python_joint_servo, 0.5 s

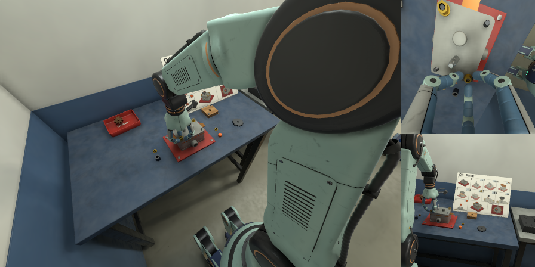R joints -5 3 110 -4 54 -159, 408 28 94, 5 -4 -100, -97 23 -5, 22, tips 0 -19 147, 16 9 147, -16 10 147. Torso joints 157. Camera 47 168 554, 55 -36 -76, -55 -84 0
arm.servo_j([-0.096, 0.049, 1.920, -0.074, 0.936, -2.771])
arm.gripper.move(0.022)
arm.move_thumb(0.000, -0.019, 0.147)
arm.move_index(0.016, 0.009, 0.147)
arm.move_middle(-0.016, 0.010, 0.147)
torso.move(0.157)

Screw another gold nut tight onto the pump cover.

arm.servo_j([-0.093, 0.048, 1.921, -0.068, 0.933, -2.301])
arm.gripper.move(0.007)
arm.move_thumb(0.000, -0.012, 0.146)
arm.move_index(0.009, 0.005, 0.145)
arm.move_middle(-0.010, 0.006, 0.145)
